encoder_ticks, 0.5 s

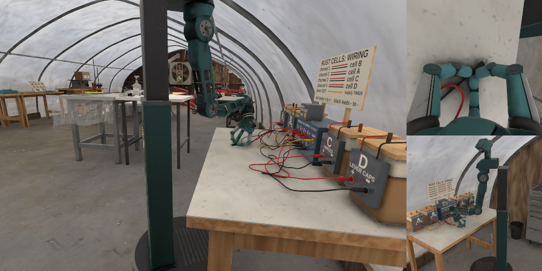R joints -16 4 96 -34 -112 -129, 306 21 4, -52 -5 -85, -50 83 26, 7, tips 0 -14 136, 10 6 134, -8 5 136. Torso joints 710. Base. Camera -206 -926 327, 31 92 -25, 95 -32 2
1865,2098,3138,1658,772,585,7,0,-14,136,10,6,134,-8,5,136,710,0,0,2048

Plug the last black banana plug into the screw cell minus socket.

1831,2051,3289,1625,772,516,0,0,-9,133,5,3,132,-1,1,131,710,0,0,2048
